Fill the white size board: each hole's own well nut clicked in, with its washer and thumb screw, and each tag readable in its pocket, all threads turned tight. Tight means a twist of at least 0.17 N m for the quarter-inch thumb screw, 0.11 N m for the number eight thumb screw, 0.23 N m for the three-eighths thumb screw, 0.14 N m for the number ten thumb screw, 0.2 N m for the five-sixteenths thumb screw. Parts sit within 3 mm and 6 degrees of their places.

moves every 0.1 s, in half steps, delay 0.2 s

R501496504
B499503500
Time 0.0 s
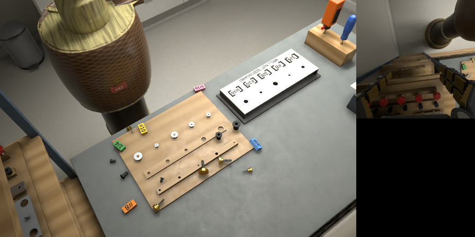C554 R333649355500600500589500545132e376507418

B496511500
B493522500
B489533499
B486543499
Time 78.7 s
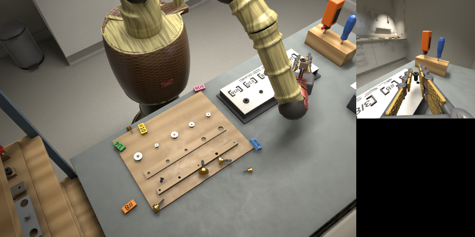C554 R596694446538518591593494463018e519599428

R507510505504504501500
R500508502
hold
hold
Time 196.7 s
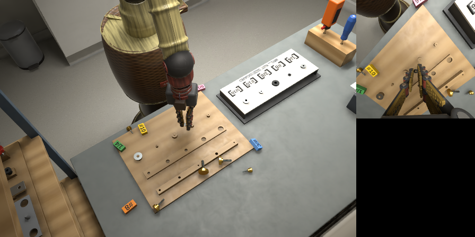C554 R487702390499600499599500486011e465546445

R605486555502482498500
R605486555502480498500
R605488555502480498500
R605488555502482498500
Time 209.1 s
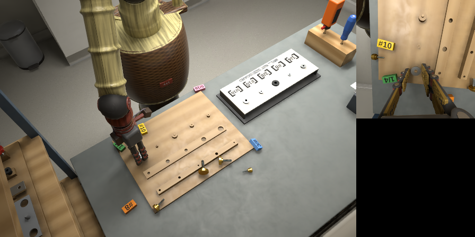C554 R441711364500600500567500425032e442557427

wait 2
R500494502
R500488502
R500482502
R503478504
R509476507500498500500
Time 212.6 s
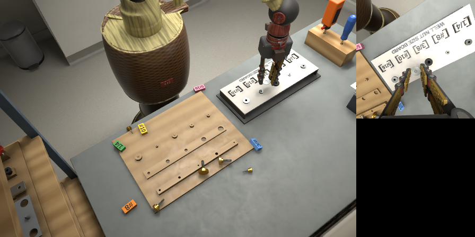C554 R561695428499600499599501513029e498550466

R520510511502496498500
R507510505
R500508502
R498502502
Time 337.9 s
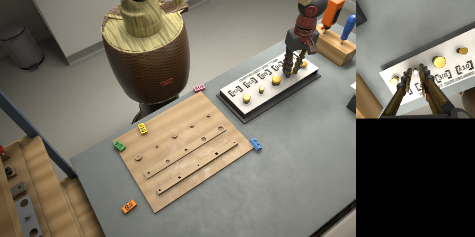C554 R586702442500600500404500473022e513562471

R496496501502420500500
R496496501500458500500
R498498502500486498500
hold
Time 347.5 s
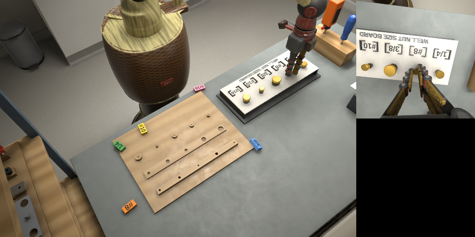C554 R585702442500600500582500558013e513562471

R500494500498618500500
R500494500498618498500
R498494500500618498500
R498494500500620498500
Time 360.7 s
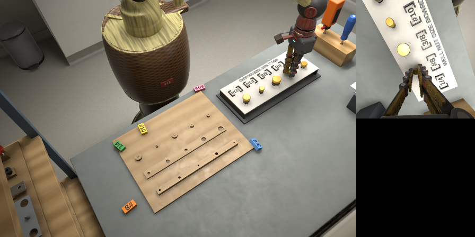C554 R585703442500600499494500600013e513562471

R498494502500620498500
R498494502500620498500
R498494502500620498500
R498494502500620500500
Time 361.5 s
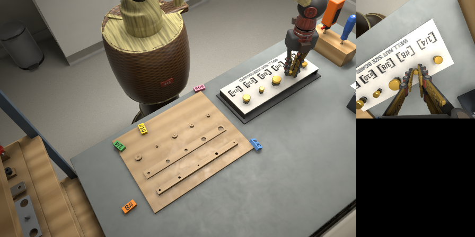C554 R585703442499600500600501496013e513562471

R500494500500622498500
R498494500500622500500
R498494500500620500500
R498494500498620500500
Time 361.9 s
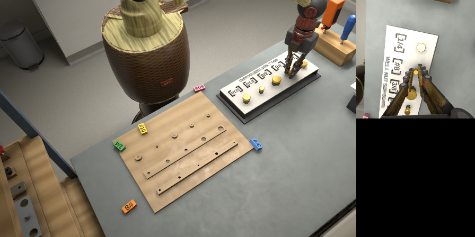C554 R585703442500600500565500424013e513562471

R498494500498614498500
R498494500498574498500
R498494500500532500510
hold
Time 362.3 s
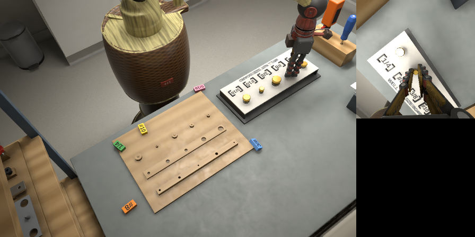C554 R586703442500600500491500400013e513562471

hold
hold
hold
hold
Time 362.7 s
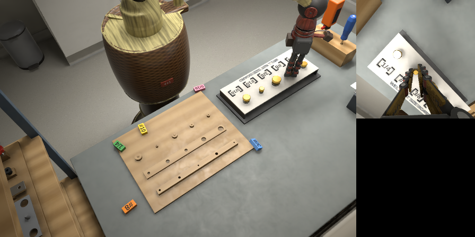C554 R586703442499600500485500401014e513562471

hold
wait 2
R496494501
R496490501
R498484500
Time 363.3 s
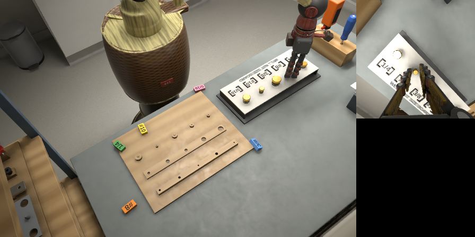C554 R586703442500600500485500401023e513562471

R498480502500498498517
R496478501500492498500
R494476501500484500500
R494474499500468500500
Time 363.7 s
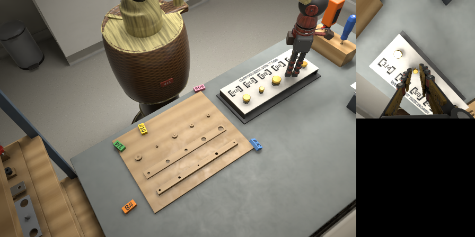C554 R586700442500600500486500401023e512561471

R494474499500452500500
R491478497500434500500
R489482496500418500500
R487486494500404500500
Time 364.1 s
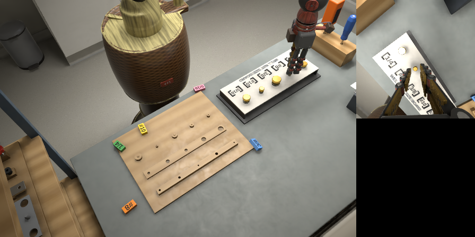C554 R585696441500600500506500400030e510558472

R487488494500398500500
R487488496500394500500
R489488496502392500500
R487490496500392502500
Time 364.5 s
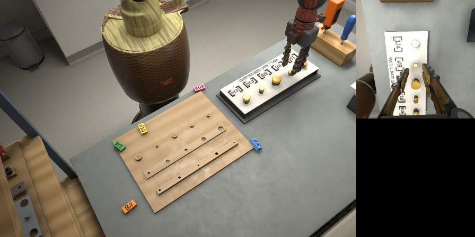C554 R583694440500600500564499423040e508556472

R487492494500394500500
R487492494500394500500
R487492494500392500500
R487494494500392500500
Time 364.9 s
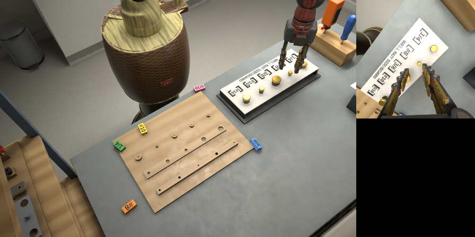C554 R581692439500600500599500487040e507555471

R487494494500392500500
R487496494500394500500
R487496496500394500500
R487496496500392500500
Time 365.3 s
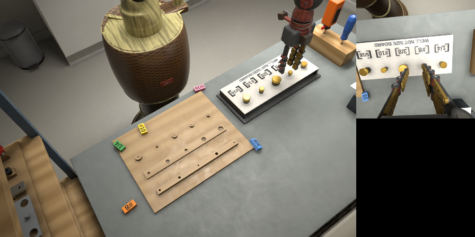C554 R579692438500600500581500558040e505554471

R487494496500392500500
R487496494500392500500
R487496494500394500500
R487496494500394500500
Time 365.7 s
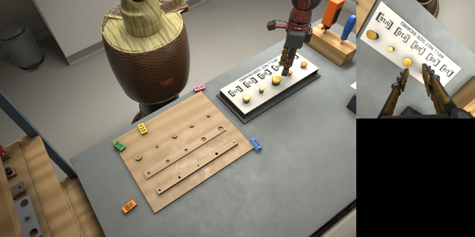C554 R577692437500600500520500598040e504554470

R487496494500392500500
R487496496500392500500
R487496496500392500500
R487496496500394500500
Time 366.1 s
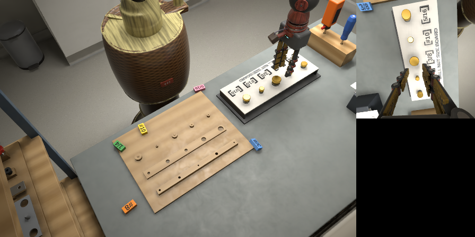C554 R575692435500600500448500585040e503553470

R487498494500394498500
R489498494500392498500
R487498494500394500500
R487500496500398500500
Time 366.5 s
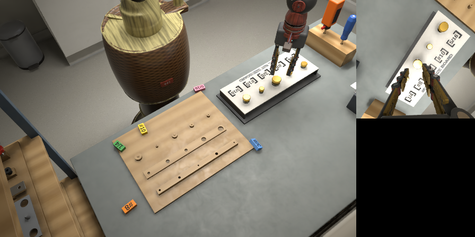C554 R573692434500600500404500527040e502553469

R489502496500404500500
R489508496500418498500
R491514497500436498500
R492520499500454500500
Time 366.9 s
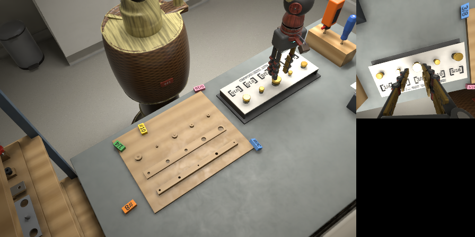C554 R571692433500600500410500457040e501553469

R496522501500470500500
R496522501500486500500
R496520501
R496512501
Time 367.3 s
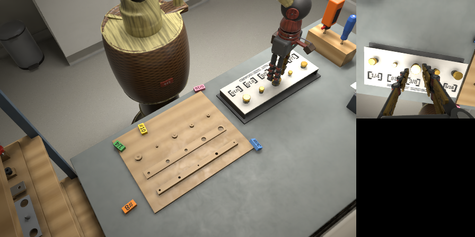C554 R570697432500600500430500428040e502554468

R498508500500500500460
Re515500491
hold
hold
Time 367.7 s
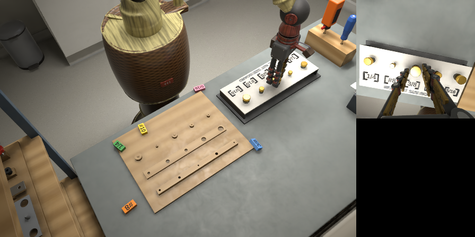C554 R570700432500600500432500427040e504556467

hold
hold
hold
hold
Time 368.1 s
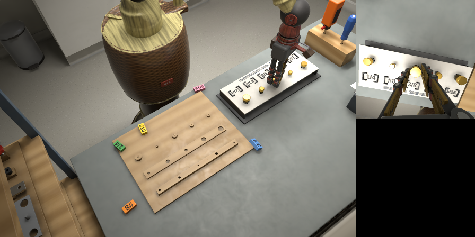C554 R570701432500600500432500427032e504556466

hold
hold
hold
hold
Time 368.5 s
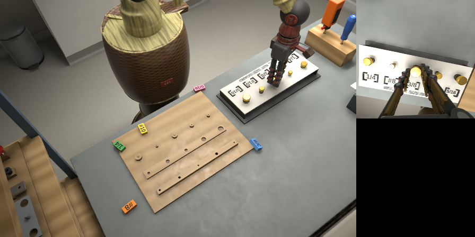C554 R570701432500600500432500427031e504556466

R496496501500544500500
R496496501500590500500
R496496501500616500500
R496496501500618500500
R496496503500618500500
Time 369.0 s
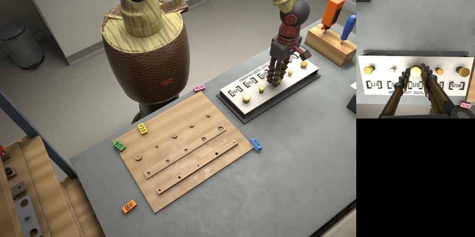C554 R570701432500600500414500450031e504556466

R496496503500618500500
R496496503500618500500
R496496503500618500500
R496496503500616500500
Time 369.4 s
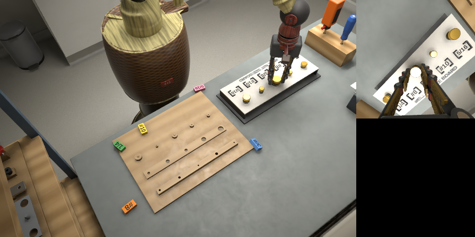C554 R570701432501600500404501529031e504556467

R496496503500616500500
R496496503500618500500
R496496503500618500500
R496496503502618500500
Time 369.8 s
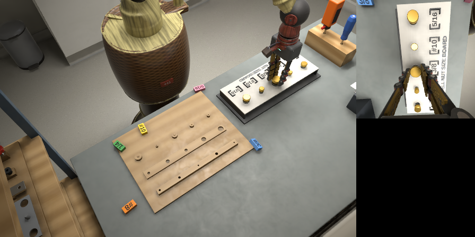C554 R570701432501600500455501590031e504556467

R496494503502618500500
R496494503500618500500
R496494503502618500500
R496494503502618500500
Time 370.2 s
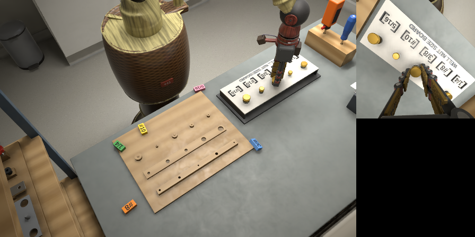C554 R570701432501600500535500594031e504556467

R496494503500618500500
R497494505500616500500
R497494505502616500500
R497494505502618500500
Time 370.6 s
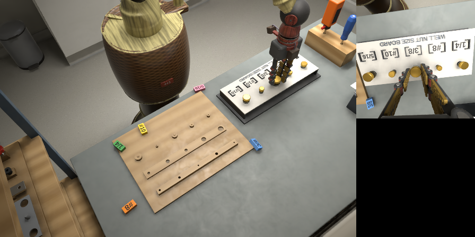C554 R570701432500600499593500538031e504556467

R496494503500618500500
R496494503500618500500
R498494502500618500500
R498494502500618500500
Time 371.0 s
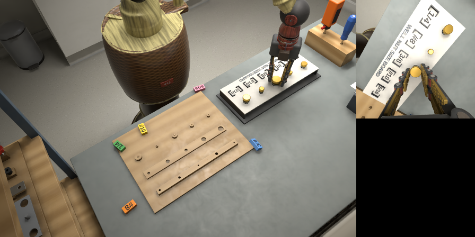C554 R570701432500600500591500459031e504556467

R498494502500618498500
R498494502500618498500
R498494502500612500510
R498494502500578500508
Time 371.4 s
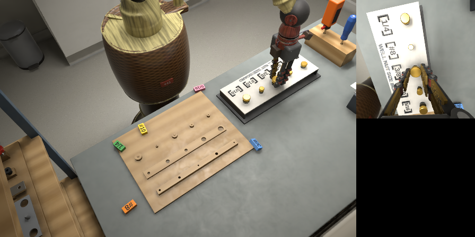C554 R570701432500600500532500405031e504556467

R498494502500542500500
hold
R496494501500496498500
R496496501500454498500
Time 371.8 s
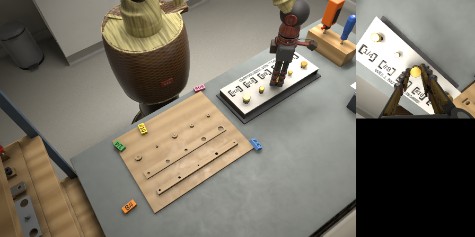C554 R570701432500600500476500403033e504556467

R496496501500412500500
R498498500500386500500
R498498500500382500500
R498498500500382500500
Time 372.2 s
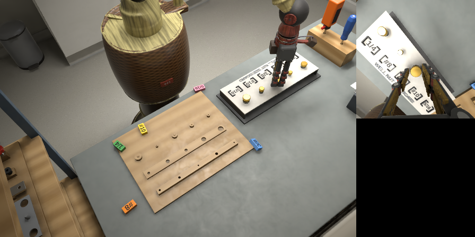C554 R570700432501600500503500400039e504556467

R496496501500382500500
R496496501500382500500
R496496501500382500500
R498496502500382500500
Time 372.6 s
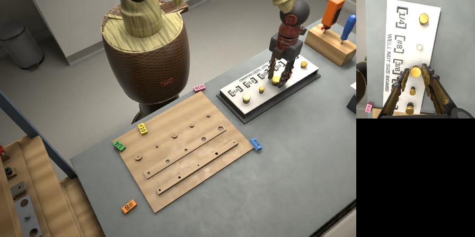C554 R570701432500600500576500435039e504556467

R498496502500382498500
R498496500500382498500
R496496501500382500500
R496496501498380500500
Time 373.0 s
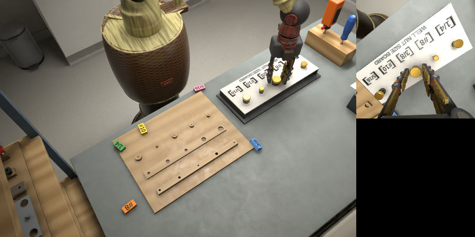C554 R570701432501600500599499511039e504556467

R498496500500380500500
R498496500500382500500
R498496500500382500500
R496498501500382498500
